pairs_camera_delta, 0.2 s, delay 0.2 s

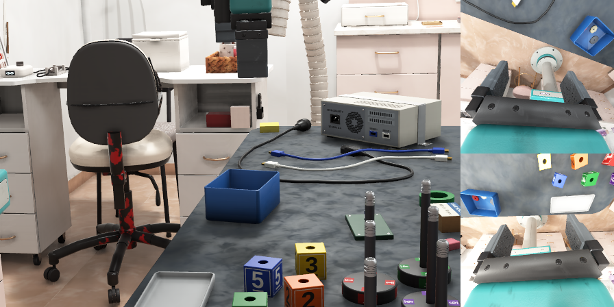R 30 -121 1041, 4 97 23, -2 23 -97, 94. L -7 -236 1516, 4 97 23, -2 23 -97, 94. Camera 411, -4 -97 -23

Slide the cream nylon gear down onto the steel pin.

R: position x=+0 y=+2 z=+16 rotation rx=+0.0 ry=+1.0 rz=+0.2 grip=-40
